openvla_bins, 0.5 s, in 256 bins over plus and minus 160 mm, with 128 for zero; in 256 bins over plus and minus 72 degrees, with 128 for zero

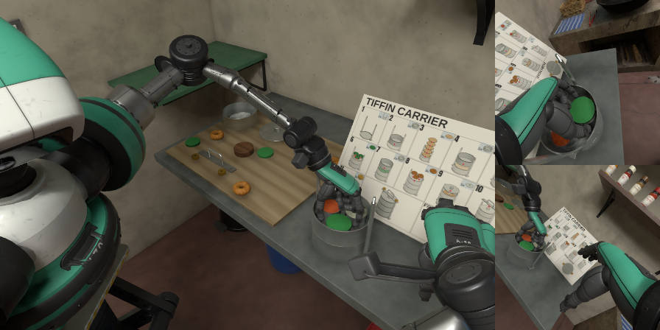R 265 128 498, 23 50 83, 30 -85 43, 96, tips 15 -12 123, 21 106 124, 4 106 125, -13 107 122, -28 104 102. L 212 125 791, 0 92 40, -95 -13 29, 42, tips 15 -8 124, 15 -86 125, 6 -43 74, -10 -40 65, -22 -39 59. Base. Camera 706, -10 -79 -60

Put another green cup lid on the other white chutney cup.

128 128 128 128 128 128 255 128 128 128 128 128 128 128 128 128 128 128 128 128 128 128 121 72 88 128 128 128 114 128 130 128 128 127 128 128 128 128 128 128 128 128 128 128 128 128 128
